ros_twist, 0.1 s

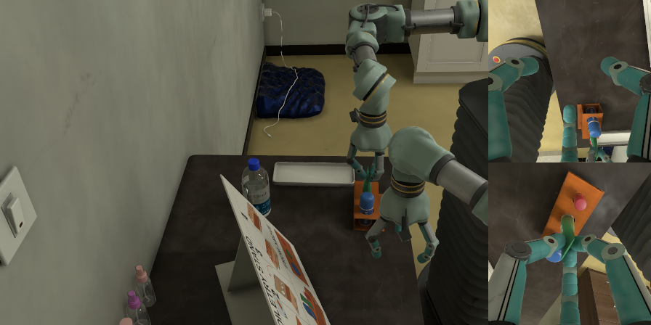R 457 -5 118, -1 3 -100, -95 30 2, 6, tips 0 -14 147, 7 5 146, -8 5 146. L 468 262 149, 0 0 -100, 98 21 0, 80, tips 0 49 147, 41 -24 146, -41 -24 147. Base. Camera 776 1026 978, -2 -80 -60, -99 8 -8

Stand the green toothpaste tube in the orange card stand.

right_twist: {linear: {x: 0.000, y: 0.005, z: -0.056}, angular: {x: 0.00, y: 0.00, z: 0.00}}
right_gripper: {position: 0.000}
right_thumb: {thumb_x: 0.000, thumb_y: 0.000, thumb_z: 0.000}
right_index: {index_x: 0.000, index_y: 0.000, index_z: 0.000}
right_middle: {middle_x: 0.000, middle_y: 0.000, middle_z: 0.000}
left_twist: {linear: {x: 0.000, y: 0.000, z: 0.000}, angular: {x: 0.00, y: 0.00, z: 0.00}}
left_gripper: {position: 0.080}
left_thumb: {thumb_x: 0.000, thumb_y: 0.000, thumb_z: 0.000}
left_index: {index_x: 0.000, index_y: 0.000, index_z: 0.000}
left_middle: {middle_x: 0.000, middle_y: 0.000, middle_z: 0.000}
cmd_vel: {linear: {x: 0.000, y: 0.000}, angular: {z: 0.00}}
